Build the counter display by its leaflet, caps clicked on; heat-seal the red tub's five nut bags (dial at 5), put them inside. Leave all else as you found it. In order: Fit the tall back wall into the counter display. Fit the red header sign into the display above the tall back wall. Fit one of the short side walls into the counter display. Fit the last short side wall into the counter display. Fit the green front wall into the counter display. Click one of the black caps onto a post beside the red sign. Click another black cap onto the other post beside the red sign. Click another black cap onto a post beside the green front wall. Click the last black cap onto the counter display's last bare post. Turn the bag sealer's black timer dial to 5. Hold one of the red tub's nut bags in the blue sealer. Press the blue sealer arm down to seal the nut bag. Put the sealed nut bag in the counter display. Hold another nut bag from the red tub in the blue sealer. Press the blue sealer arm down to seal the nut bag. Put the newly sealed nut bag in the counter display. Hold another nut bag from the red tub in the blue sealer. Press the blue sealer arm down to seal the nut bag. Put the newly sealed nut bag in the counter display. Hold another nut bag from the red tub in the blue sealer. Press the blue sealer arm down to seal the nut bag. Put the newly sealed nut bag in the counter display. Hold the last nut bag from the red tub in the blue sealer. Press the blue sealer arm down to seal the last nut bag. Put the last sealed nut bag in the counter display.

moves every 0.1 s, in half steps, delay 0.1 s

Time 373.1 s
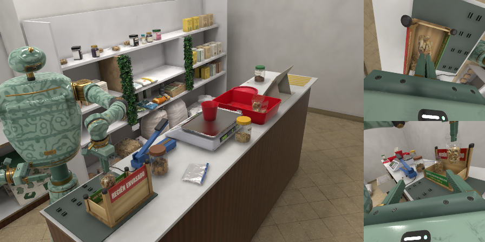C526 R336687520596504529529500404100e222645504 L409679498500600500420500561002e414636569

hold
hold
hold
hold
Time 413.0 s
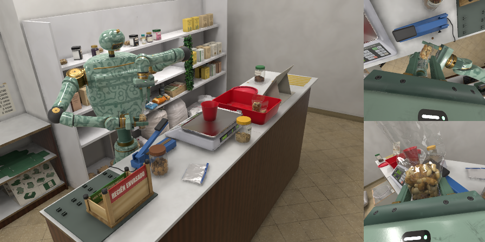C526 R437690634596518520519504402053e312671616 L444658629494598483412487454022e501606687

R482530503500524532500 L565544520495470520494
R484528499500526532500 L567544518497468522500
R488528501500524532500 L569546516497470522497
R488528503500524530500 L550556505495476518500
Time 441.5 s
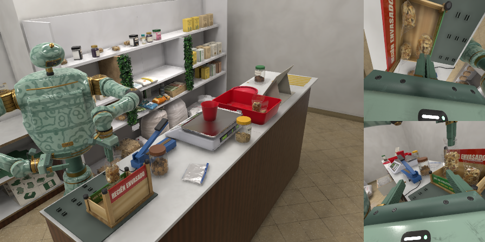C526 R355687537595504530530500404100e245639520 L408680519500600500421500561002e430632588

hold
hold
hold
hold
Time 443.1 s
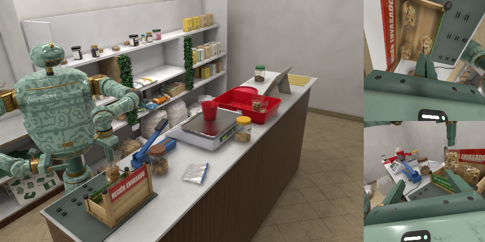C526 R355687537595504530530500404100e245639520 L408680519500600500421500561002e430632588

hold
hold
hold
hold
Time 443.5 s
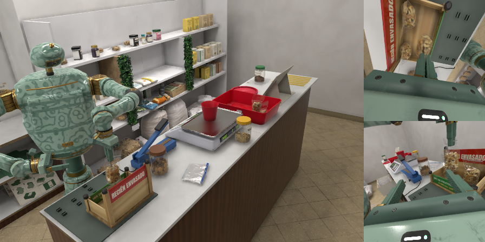C526 R355687537595504530530500404100e245639520 L408680519500600500421500561002e430632588

hold
hold
hold
L519520491
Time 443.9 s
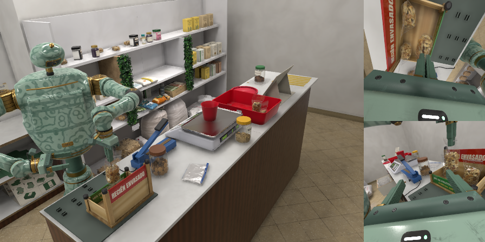C526 R355687537595504530530500404100e245639520 L408680519500600500421500561002e430632588

L535544482
L539566478
L533576482
L521580489
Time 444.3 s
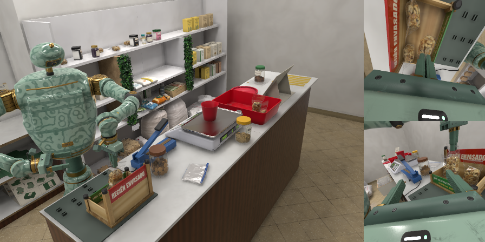C526 R355687537595504529530500404100e245639520 L416693516500600501421499561002e428640587

L510570495
L504550496
L500532498
L500524500
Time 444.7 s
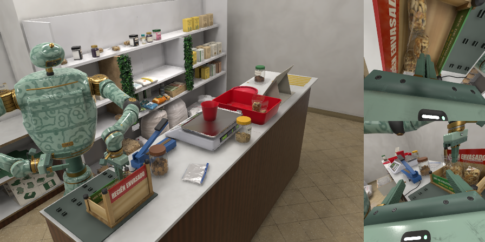C526 R355687537595504530530500404100e245639520 L417704515500600500421500561002e426646586

L500520502
L500512502
hold
hold
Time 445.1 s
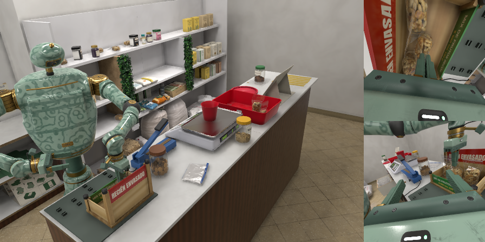C526 R354687537595504529530500404100e245639520 L417707515500600500421500561002e425647586

hold
hold
L500500500500500500518
hold
hold
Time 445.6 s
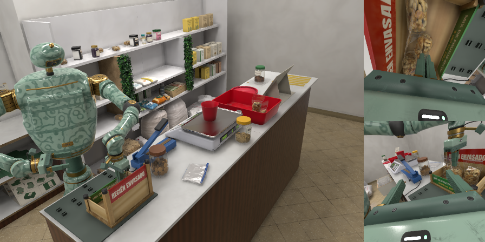C526 R354687537595504530530500404100e245639520 L417708514500600500421500561020e425648586

hold
L498494502
L498470502
L500444502
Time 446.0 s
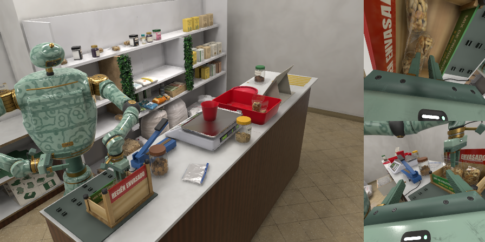C526 R355687537595504530530500404100e245639520 L417707515500600500421500561020e426646586

L500424502
L500412502
L496402506
L495400512
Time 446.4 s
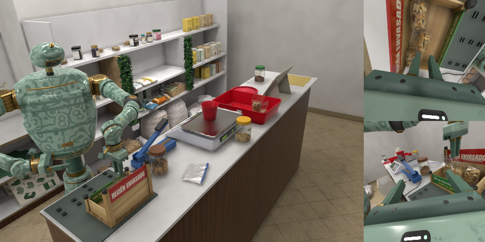C526 R355687537595504530530500404100e245639520 L417690515500600500421500561020e428637586

L507416520500492500500
L520438529500482500503
L534464536500472500500
L542482536498466500500
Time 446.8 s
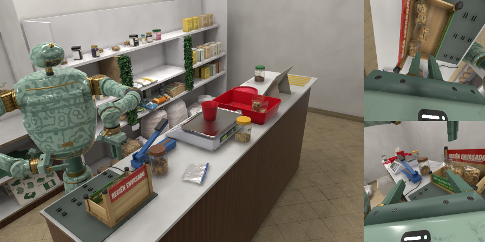C526 R354687537595504530530500404100e245639520 L419674519500600499416501554023e433629591

L546494539498464498500
L548498541498462498504
L550500543498462500500
L550500543498462500500
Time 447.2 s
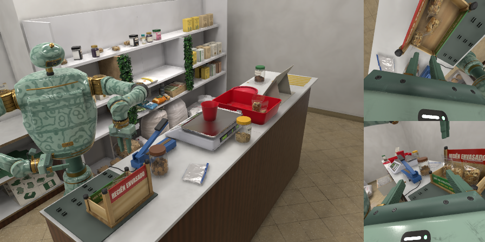C526 R354687537595504530530500404100e245639520 L429673528502600497404503529027e440628601

L550498543498462500500
L550498543498464498504
L550500543500464498500
L550500541500464500500
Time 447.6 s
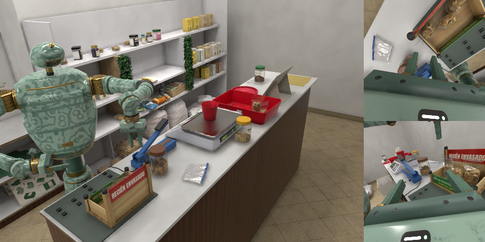C526 R355687537595504530530500404100e245639520 L440673537504600496400504502031e445627611

L550500541498462500500
L550500543498462498503
L550500543498462498500
L550498543498464498500
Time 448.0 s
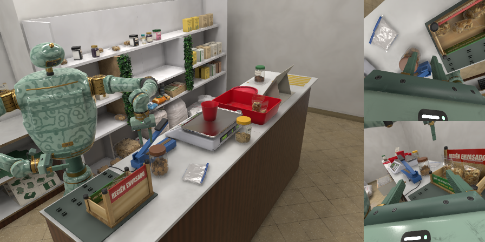C526 R355687537595504530530500404100e245639520 L452673547506600496404504471034e448627620

L550498543498464498500
L550500543498464500504
L550500541498462500500
L550500541498462498500
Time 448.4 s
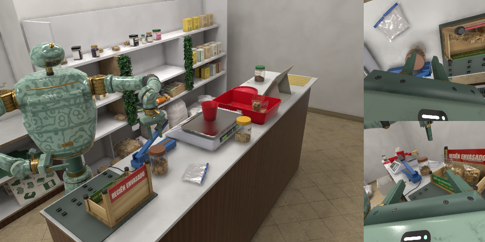C526 R354687537595504530530500404100e245639520 L461673555507600496414504450038e450626629

L550500543498462498500
L550498543496464498504
L550498543496464498500
L548500543498464498500
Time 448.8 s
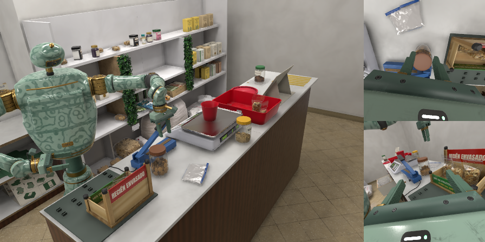C526 R354687537595504530530500404100e245639520 L471673563510599496431504428042e451627637

L550500543498462498500
L550500543498462498504
L550500543498464500500
L550500543498464500500
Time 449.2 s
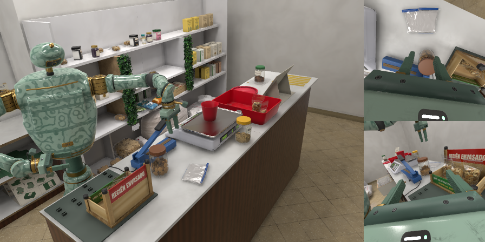C526 R354687537595504530530500404100e245639520 L483674574511599498456503410046e451627642

L550498543498462498500
L550498543498462498503
L550500543498464498500
L550500543498464498500
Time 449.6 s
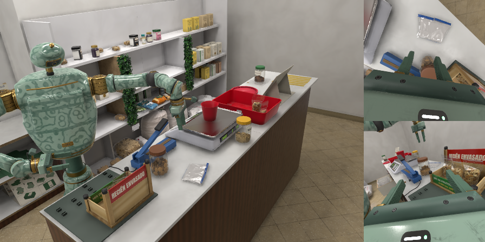C526 R355687537595504530530500404100e245639520 L492673582512599499479502402049e451627645

L548500543498462498500
L546500539498464498503
L536498532498472498500
L527498524498480498500
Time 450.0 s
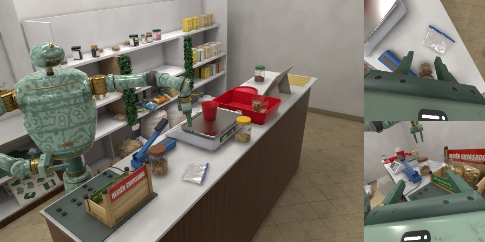C526 R355687537595504530530500404100e245639520 L503674590513599501505501400052e451628646

L513498513
L504500504
L500500500500500500500
hold
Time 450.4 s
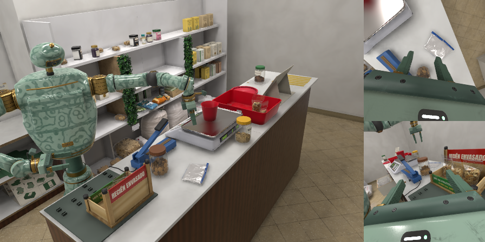C526 R355687537595504530530500404100e245639520 L505674593514599501512500401052e451628646

hold
hold
B499501500
B498503500
B497505500
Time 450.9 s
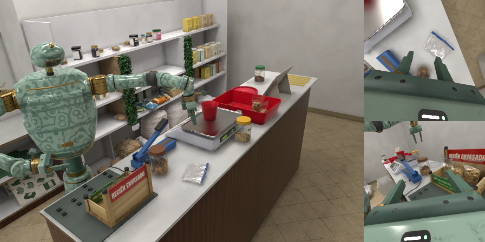C526 R355687538595504530530500404100e246639521 L505674593514599502512500401052e452628647

B496507500
B495509500
B494511500
B492514500
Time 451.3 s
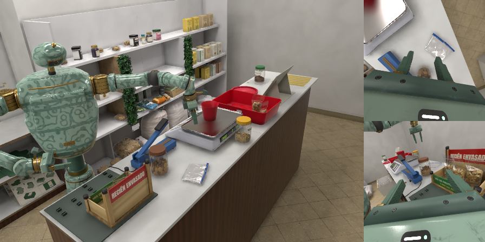C526 R357687540595504530530500404100e248639524 L508674596514599501512500401052e454628650

B491516500
B490517500
B489519500
B487522500
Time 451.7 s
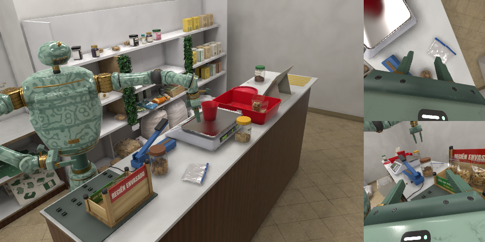C526 R363687548595504530530500404100e253639530 L513674603514599501512500401052e459628657

B486523500
B486525500
B485527500
B483528500
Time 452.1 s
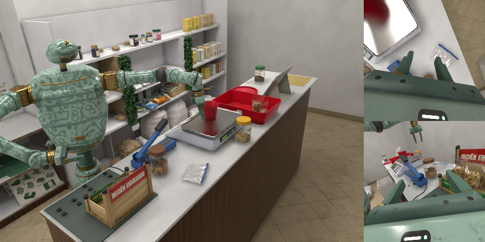C526 R369687556595504530530500404100e261639540 L519674611514599501512500401052e467628667

B482530500
L498498504 B482531500
B481533500
B481534500
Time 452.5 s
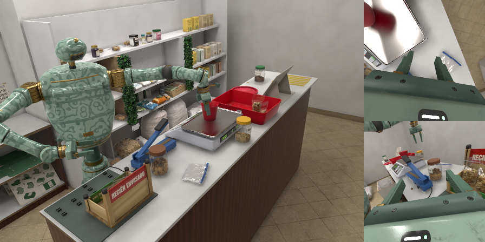C526 R378687568595504530530500404100e270639552 L528674623514599501512500401052e476628679

B480535500
B479536500
B478537500
B478538500
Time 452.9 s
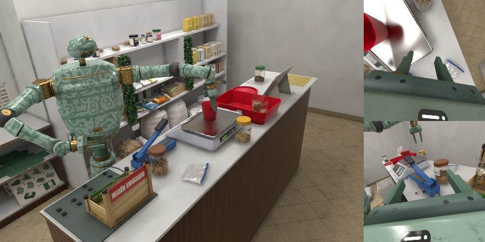C526 R388687581595504530530500404100e281639566 L539674637514599501512500401052e487628693

B477539500
B477540500
B477540500
B477540500
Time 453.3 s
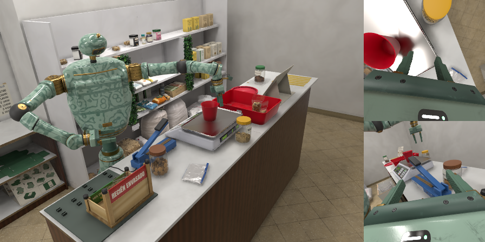C526 R400687597595504530530500404100e292639581 L551674652514599501512500401052e499628708

B476541500
B476541500
B476541500
B476541500
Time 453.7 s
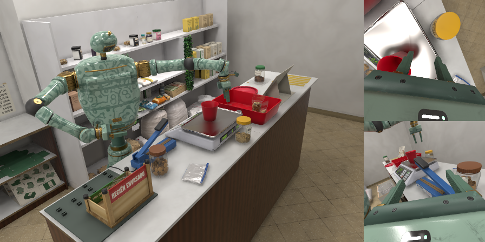C526 R412687613595504530530500404100e305639597 L563674668514599501512500401052e511628724

B476541500
B476541500
B477541500
B477540500
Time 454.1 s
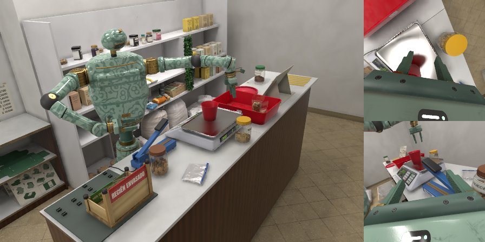C526 R425687629595504530530500404100e317639613 L575674684514599501512500401052e523628740

B477540500
B477539500
B478538500
B479537500
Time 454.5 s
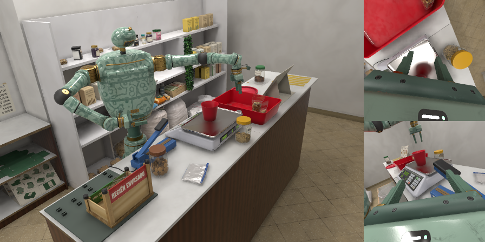C526 R436687644595504530530500404100e328639629 L587674699513599501512500401052e535628755

B479536500
B479535500
B480534500
B481533500
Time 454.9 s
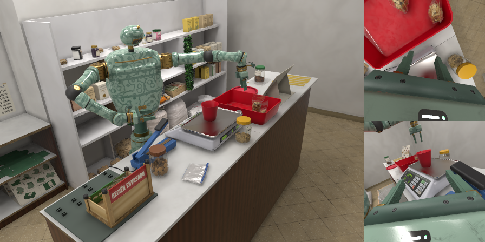C526 R447687658595504530530500404100e339639642 L598674713514599501512500401052e545628769

B482531500
B483530499
B484529500
B485527500
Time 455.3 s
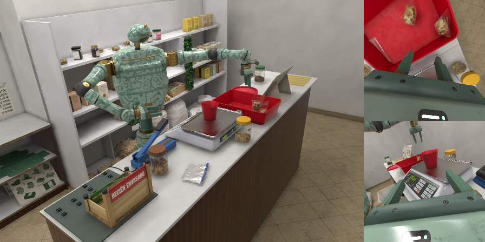C526 R456687670596504529529500404100e348639654 L607674725514599501512500401052e554628781

B485525500
B486523500
B488521500
B489519500
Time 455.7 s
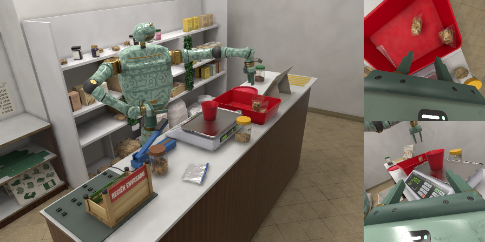C526 R464687680595504529529500404100e355639663 L614674735513599501512500401052e561628790

B490518500
B491516500
B492513500
B493511500
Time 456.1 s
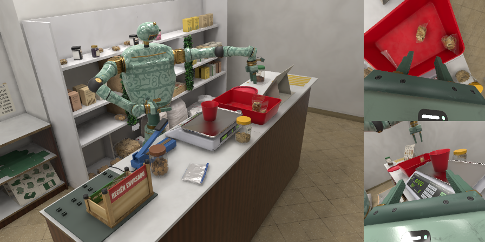C526 R469687686595504529529500404100e360639669 L620674741513599501512500401052e566628796

B494509500
B496507500
B497505500
B498503500
